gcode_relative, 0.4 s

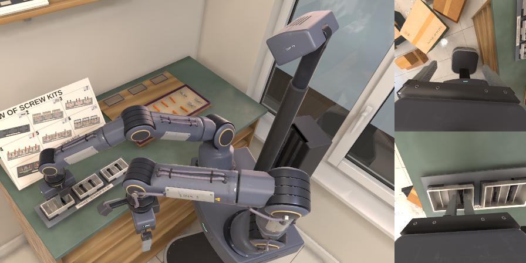R 641 -208 42, -1 0 -100, -91 -42 1, 15. L 429 119 318, 0 0 -100, 0 -100 0, 110. Base. Camera 535 535 1135, -33 -62 -71, -93 34 13

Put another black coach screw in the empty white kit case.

T1 G91 G1 X4.9 Y-11.0 Z2.0 A0.0 B0.1 C-0.5 S14.7
